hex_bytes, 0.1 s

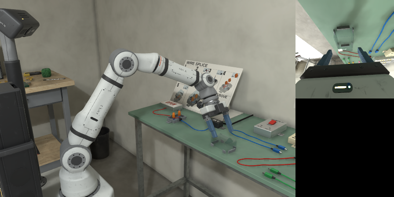R 300 462 955, 28 84 -46, 86 -1 51, 84. Base. Camera 534, -1 31 95, 100 3 0

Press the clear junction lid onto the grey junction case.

80780684C80F7E97F53D6800800800
